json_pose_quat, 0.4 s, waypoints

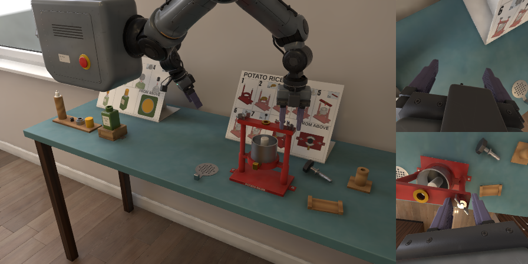R 166 -636 1092, 0 0 -100, 34 -94 0, 40. L 372 -160 1009, 29 -36 -89, -65 -76 10, 94. Base. Camera -784 -886 1549, 76 47 -45, 52 -86 -2
{"right": {"position": [0.166, -0.636, 1.092], "rotation": [0.001, -0.985, -0.170, -0.002], "gripper": 0.040}, "left": {"position": [0.372, -0.160, 1.009], "rotation": [0.124, 0.915, -0.326, 0.202], "gripper": 0.094}, "base": [0.000, 0.000, 0.000]}

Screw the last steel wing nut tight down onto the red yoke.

{"right": {"gripper": 0.000}}
